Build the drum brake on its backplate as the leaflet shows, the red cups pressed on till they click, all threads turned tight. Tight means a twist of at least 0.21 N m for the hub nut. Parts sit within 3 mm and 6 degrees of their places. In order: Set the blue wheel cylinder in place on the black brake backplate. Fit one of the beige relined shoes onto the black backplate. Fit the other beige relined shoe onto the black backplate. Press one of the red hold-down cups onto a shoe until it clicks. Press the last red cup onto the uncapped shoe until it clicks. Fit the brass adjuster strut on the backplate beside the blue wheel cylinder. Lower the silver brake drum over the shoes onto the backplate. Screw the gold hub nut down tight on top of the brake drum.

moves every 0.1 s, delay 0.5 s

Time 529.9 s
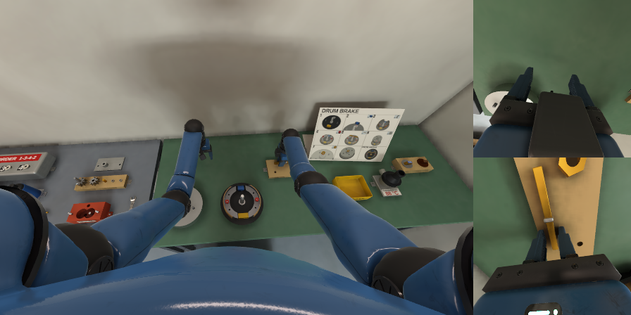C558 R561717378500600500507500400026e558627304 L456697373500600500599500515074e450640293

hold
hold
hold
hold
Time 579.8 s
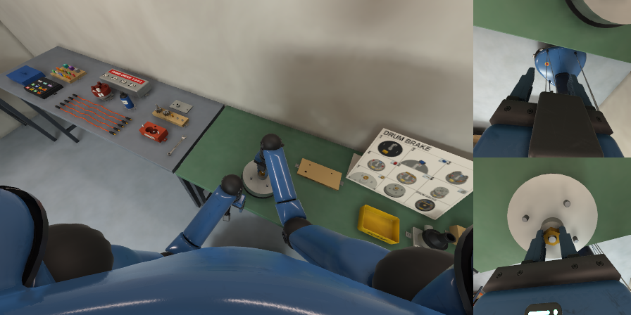C558 R532693350500600500579500438029e548646273 L496700311500600500591500458068e448652249

R499499502500557500500
R499499502500556500500
R499499503500556500500
R499499503500557500500
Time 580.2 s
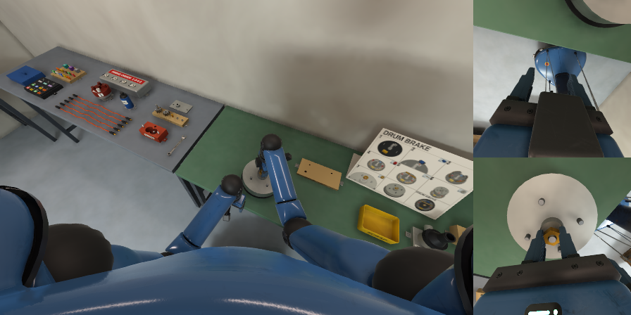C558 R532693350500600500508500400029e548646273 L496700311500600500591500458068e447652249

R499499503500557500500
R499499503500556500500
R500499503500556500500
R500499504500556500500
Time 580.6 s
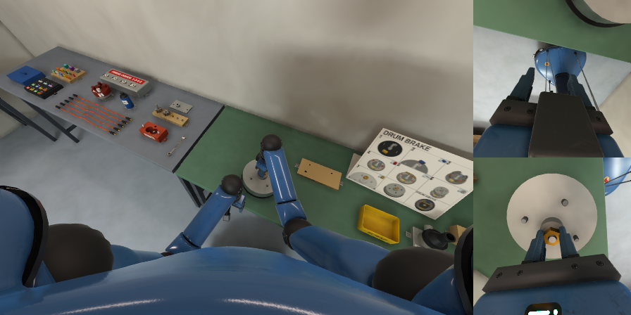C558 R532693350500600500430500429029e548647273 L496700311500600500591500458068e447652249

R500499504500556500500
R501499503500557500500
R501499503500557500500
R501499503500557499500
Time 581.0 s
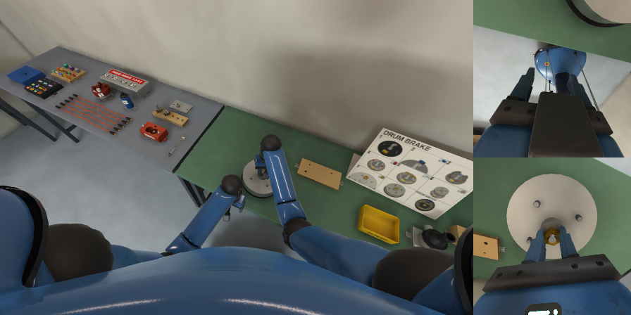C558 R532693350500600500400500507029e548647273 L496700311500600500591500458068e448652249

R501499503500557499500
R502499502500556500500
R502499502500556500500
R502499502500556500500
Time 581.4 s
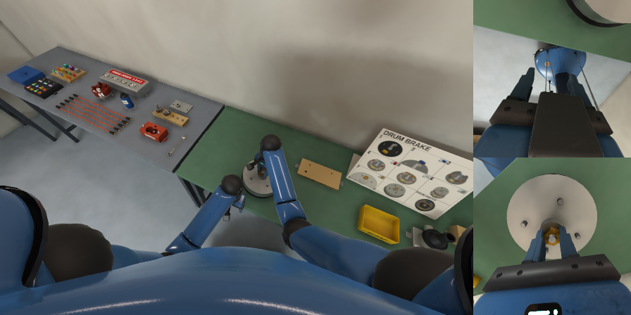C558 R532693350500600500439500580029e548647273 L496700311500600500591500458068e448652249

R502499501500556500500
R502499501500554500513
R501499501500539500500
R501499501500521500500
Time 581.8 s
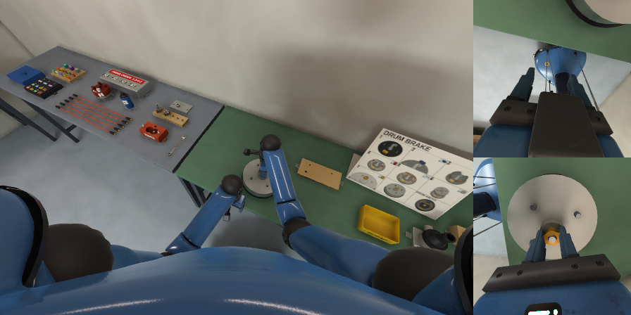C558 R532693350500600500520500598029e548646273 L496700311500600500591500458068e448652249

R501500500499509500500
hold
hold
hold
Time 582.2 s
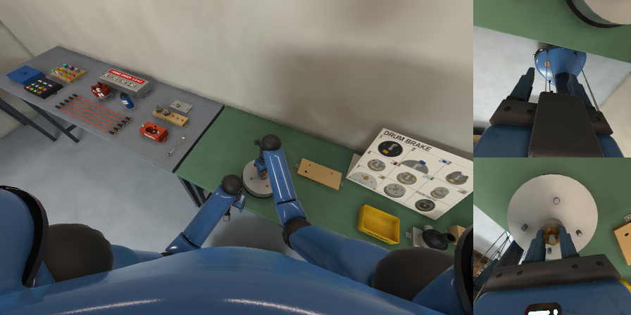C558 R532693350500600500584500553029e548646273 L496700311500600500591500458068e448652249

hold
hold
R500499500500478500500
R500499500501455500500
R500499500501447500500
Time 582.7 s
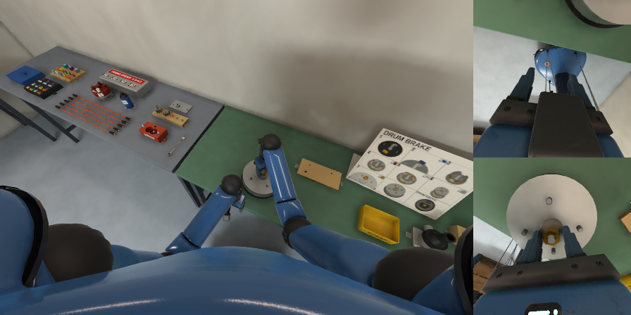C558 R532693350500600499591500543042e548646273 L496700311500600500591500458068e448652249

R500500499500447500500
R500500499500447500500
R500500500500447500500
R500500500500447500500
R500500500500447500500
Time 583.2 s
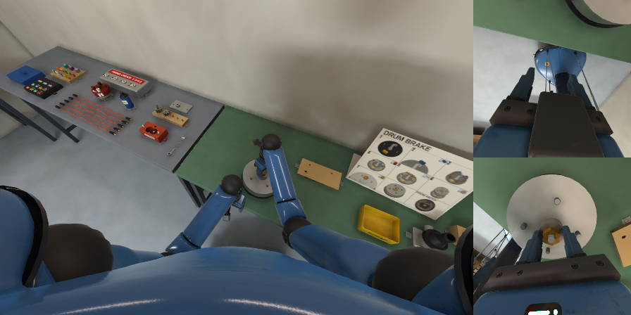C558 R532693350500600500571500570042e548646273 L496700311500600500591500458068e448652249

R500500500500447500500
R500500500500447500500
R500499500500447500500
R500499500500447500500
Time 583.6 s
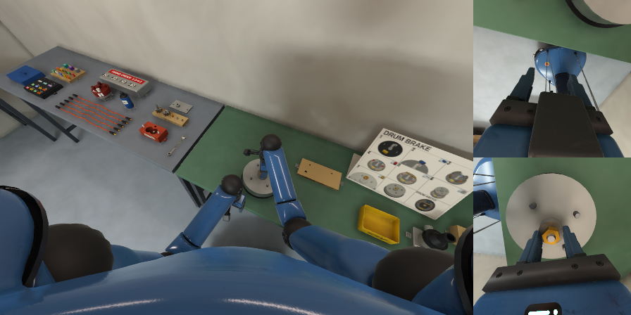C558 R532693350500600500497500600042e548646273 L496700311500600500591500458068e448652249

R500500500500447499500
R500500499500447499500
R500500499500447500500
R500500500500447500500
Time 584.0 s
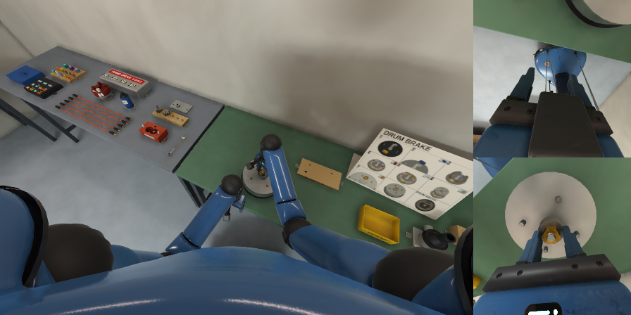C558 R532693350500600500425500567042e548646273 L496700311500600500591500458068e448652249

R500500500500447500500
R500499500500447500500
R500499500500447500500
R500500500500449500460
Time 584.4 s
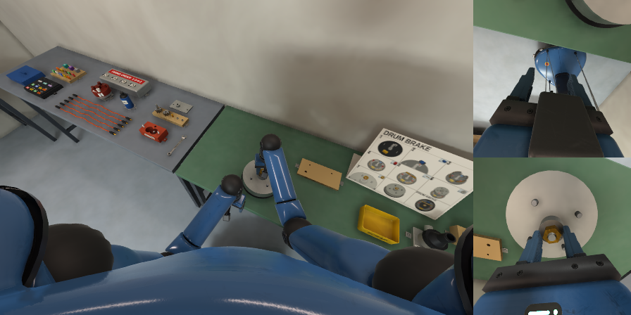C558 R532693350500600500400500491042e548646273 L496700311500600500591500458068e448652249

R500500500500464500460
R500500500500480500460
R500499500500491500500
hold
